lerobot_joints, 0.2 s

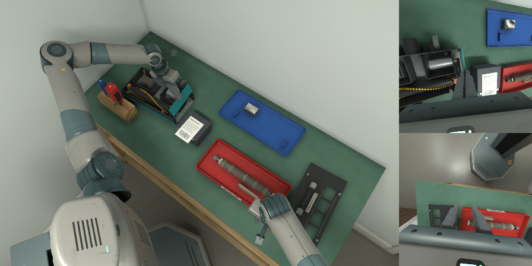R joints 105 21 -108 115 -83 73 -120, 504 -41 183, 0 0 -100, -50 86 0, 40. L joints 39 103 -62 106 109 -54 -146, 406 614 127, 21 -22 -95, 56 -77 31, 3. Torso joints 748. Base. Camera 299 -163 1297, 10 44 -89, 93 -35 -7
{"right_j1.pos": 104.9, "right_j2.pos": 21.4, "right_j3.pos": -108.2, "right_j4.pos": 115.2, "right_j5.pos": -82.9, "right_j6.pos": 72.7, "right_j7.pos": -119.6, "right_grip.pos": 31, "left_j1.pos": 39.2, "left_j2.pos": 103.3, "left_j3.pos": -61.7, "left_j4.pos": 106.1, "left_j5.pos": 109.1, "left_j6.pos": -53.7, "left_j7.pos": -146.1, "left_grip.pos": 2, "t1.pos": 747.9, "forward.pos": 0.0, "left.pos": 0.0, "turn_left.pos": 0.0}

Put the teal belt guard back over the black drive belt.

{"right_j1.pos": 104.9, "right_j2.pos": 21.4, "right_j3.pos": -108.2, "right_j4.pos": 115.2, "right_j5.pos": -82.9, "right_j6.pos": 72.7, "right_j7.pos": -119.6, "right_grip.pos": 31, "left_j1.pos": 38.7, "left_j2.pos": 102.4, "left_j3.pos": -62.7, "left_j4.pos": 105.6, "left_j5.pos": 108.6, "left_j6.pos": -52.5, "left_j7.pos": -146.8, "left_grip.pos": 0, "t1.pos": 748.0, "forward.pos": 0.0, "left.pos": 0.0, "turn_left.pos": 0.0}
